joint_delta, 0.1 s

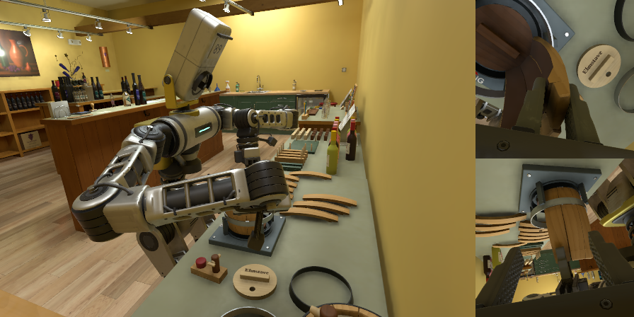R joints 67 67 -57 90 132 -101 -84, 382 -268 250, -32 70 -64, -91 -41 0, 70. L joints 88 9 -80 118 83 -91 -42, 299 -64 213, 11 -19 -97, 49 -84 22, 21. Torso joints 420. Base. Camera 557 -791 554, -36 88 -31, 93 37 -5

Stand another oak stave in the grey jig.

L500500499500499500500515
